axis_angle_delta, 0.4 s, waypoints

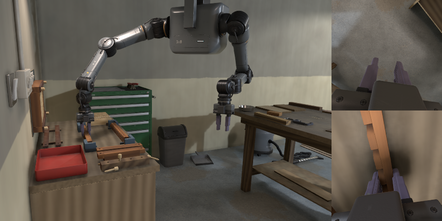R 456 -474 34, 0 0 -100, 81 -59 0, 26. L 227 260 126, 11 3 -99, -4 -100 -4, 35. Base. Camera 1429 626 458, -85 -49 -20, -51 86 2

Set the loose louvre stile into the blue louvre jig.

right position: 0.0 0.0 -0.1; rotation: -0.94 0.31 0.16 0.2; gripper: 3.6
left position: 0.0 0.0 0.0
base: 0.0 0.0 0.0
